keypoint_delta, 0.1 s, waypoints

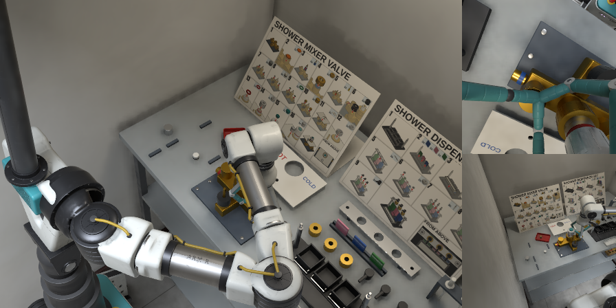R 129 1360 881, 0 100 0, -62 0 78, 0, tips 0 -4 165, 4 2 165, -4 1 165. Camera 1417, 3 79 62, 100 -4 0

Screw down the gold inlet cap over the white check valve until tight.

R504505516505500490491500509t500513492i484491490m517491489
